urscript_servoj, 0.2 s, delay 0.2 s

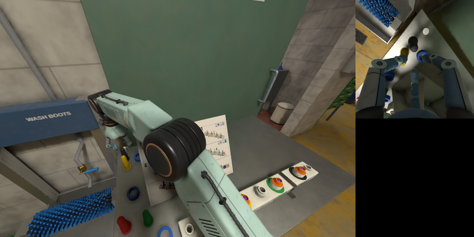R joints -30 35 51 -9 80 106, 555 288 129, 7 -2 -100, 24 -97 4, 37, tips 0 -27 147, 23 14 147, -23 13 147. Torso joints 127. Base. Camera 71 179 574, 77 -29 -56, -36 -93 0
servoj([-0.5192, 0.6174, 0.8956, -0.1603, 1.3983, 1.8552])
rq_move(188)
set_thumb([0.000, -0.027, 0.147])
set_index([0.023, 0.014, 0.147])
set_middle([-0.023, 0.013, 0.147])
set_torso([0.127])
set_base([0.000, 0.000, 0.0000])

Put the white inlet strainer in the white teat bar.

servoj([-0.5192, 0.6179, 0.8945, -0.1605, 1.3995, 1.8551])
rq_move(187)
set_thumb([0.000, -0.026, 0.147])
set_base([0.008, 0.016, 0.0000])
